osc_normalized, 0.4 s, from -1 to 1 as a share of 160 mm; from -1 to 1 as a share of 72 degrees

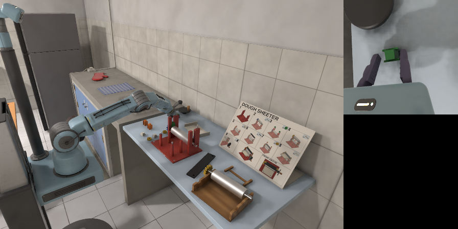R 849 176 23, 71 8 -70, 11 -99 0, 43. Base. Camera -29 -1004 752, 51 74 -44, 82 -57 1

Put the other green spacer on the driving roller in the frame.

[0.001, 0.004, -0.005, 0.000, 0.000, 0.000, 0.91, 0.000, 0.000, 0.000]
